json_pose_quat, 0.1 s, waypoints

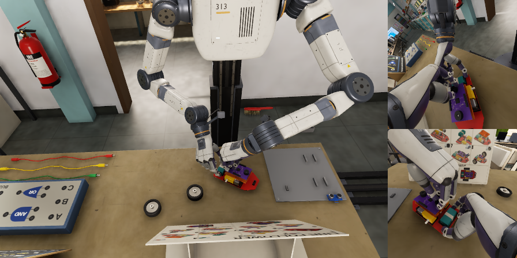R 380 -60 25, 16 51 -84, 96 -27 2, 34, tips 20 14 124, 16 82 125, 6 44 73, -10 40 65, -22 40 58. L 402 -21 68, 0 1 -100, 34 94 1, 0, tips 6 -36 125, 25 -56 126, 6 -45 74, -10 -41 66, -22 -39 60. Base. Camera 932 -108 771, -72 -5 -70, -1 100 -7
{"right": {"position": [0.380, -0.060, 0.025], "rotation": [0.160, -0.763, -0.583, -0.229], "gripper": 0.034, "thumb": [0.020, 0.014, 0.124], "index": [0.016, 0.082, 0.125], "middle": [0.006, 0.044, 0.073], "ring": [-0.010, 0.040, 0.065], "little": [-0.022, 0.040, 0.058]}, "left": {"position": [0.402, -0.021, 0.068], "rotation": [0.002, -0.174, -0.985, -0.006], "gripper": 0.000, "thumb": [0.006, -0.036, 0.125], "index": [0.025, -0.056, 0.126], "middle": [0.006, -0.045, 0.074], "ring": [-0.010, -0.041, 0.066], "little": [-0.022, -0.039, 0.060]}, "base": [0.000, 0.000, 0.000]}

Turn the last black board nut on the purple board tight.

{"right": {"position": [0.378, -0.061, 0.015], "rotation": [0.158, -0.768, -0.582, -0.216], "gripper": 0.032, "thumb": [0.015, 0.015, 0.124], "index": [0.015, 0.079, 0.125], "middle": [0.006, 0.044, 0.072], "little": [-0.021, 0.040, 0.058]}, "left": {"position": [0.403, -0.023, 0.068], "rotation": [0.004, -0.174, -0.985, -0.008], "thumb": [0.001, -0.036, 0.124], "index": [0.029, -0.058, 0.126], "ring": [-0.010, -0.041, 0.065], "little": [-0.021, -0.039, 0.059]}, "base": [0.000, 0.001, 0.000]}
